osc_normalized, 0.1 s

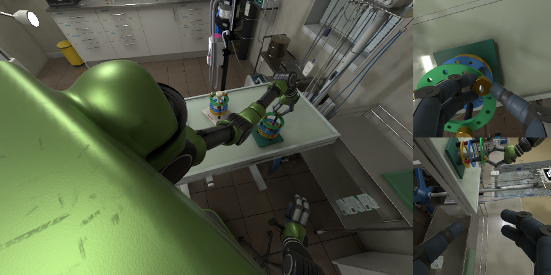R 408 -72 197, 90 40 -17, 16 7 99, 49, tips 0 -34 145, 12 33 146, -12 33 146. L 773 260 166, -1 1 -100, 76 -65 -2, 14, tips 0 18 145, 12 -15 146, -12 -11 145. Base. Head 52 57. Camera 77 55 812, 34 43 -84, 79 -62 0

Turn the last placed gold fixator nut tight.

[0.000, 0.000, 0.000, 0.000, 0.000, 0.000, 0.22, 0.000, 0.000, 0.000, 0.000, 0.000, 0.000, 0.000, 0.000, 0.000, -0.001, 0.002, -0.001, -0.003, 0.003, -0.278, 1.00, 0.000, -0.007, -0.006, 0.000, 0.008, -0.003, 0.000, 0.006, -0.006, 0.000, 0.000, 0.000, 0.000, 0.000]
